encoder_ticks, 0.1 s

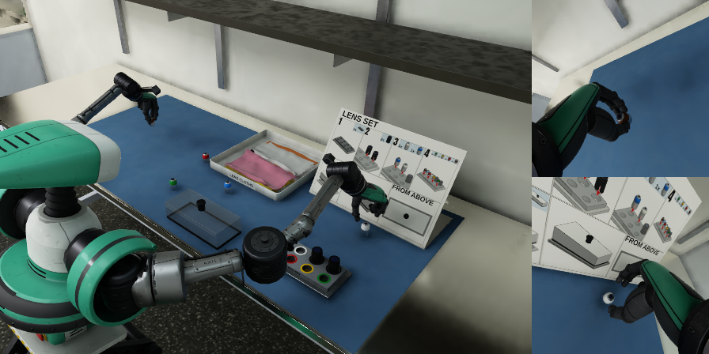R joints 102 42 -83 52 -117 65 -141, 732 -398 80, 5 0 -100, 90 -43 5, 45, tips 15 17 124, 23 77 125, 6 77 125, -10 41 66, -22 39 60. L joints 89 56 -52 63 51 -77 28, 655 513 119, 4 3 -100, -88 -47 -5, 17, tips 15 -30 124, 23 -60 125, 6 -62 126, -10 -43 56, -22 -42 51. Torso joints 209. Base. Camera -241 -873 906, 62 55 -55, 66 -75 0
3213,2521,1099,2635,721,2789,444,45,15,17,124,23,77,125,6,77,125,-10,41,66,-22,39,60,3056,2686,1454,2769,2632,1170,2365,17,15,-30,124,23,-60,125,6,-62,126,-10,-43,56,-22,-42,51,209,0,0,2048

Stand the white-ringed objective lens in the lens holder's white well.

3206,2523,1097,2637,718,2782,449,39,15,20,124,23,75,125,7,75,125,-10,41,66,-21,39,60,3056,2687,1454,2769,2632,1169,2365,2,17,-41,121,22,-54,123,6,-58,124,-10,-43,55,-21,-41,51,209,0,0,2048
